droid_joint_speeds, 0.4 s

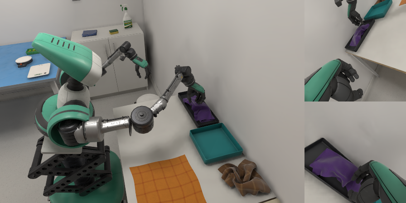R joints 110 11 -71 56 58 -85 37, 730 -49 100, -14 -7 -99, 99 5 -14, 24, tips 15 27 124, 21 66 126, 4 67 125, -13 67 122, -28 69 109. L joints 50 60 0 125 77 -94 8, 500 266 121, 0 0 -100, -87 50 0, 26, tips 15 -26 125, 21 -67 125, 4 -67 125, -12 -68 121, -28 -70 109. Torso joints 88. Base. Camera 331 -846 802, 15 77 -63, 97 -24 -5

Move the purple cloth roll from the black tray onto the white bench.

[-0.11, 0.49, 0.14, 0.58, -0.03, 0.13, 0.04, 0.74, 0.000, 0.000, 0.000, 0.000, 0.000, 0.000, 0.000, 0.000, 0.000, 0.000, 0.000, 0.000, 0.000, 0.000, 0.000, 0.00, 0.00, 0.00, 0.00, 0.00, 0.00, 0.00, 0.73, 0.000, 0.000, 0.000, 0.000, 0.000, 0.000, 0.000, 0.000, 0.000, 0.000, 0.000, 0.000, 0.000, 0.000, 0.000, 0.000, 0.000, 0.000, 0.000]
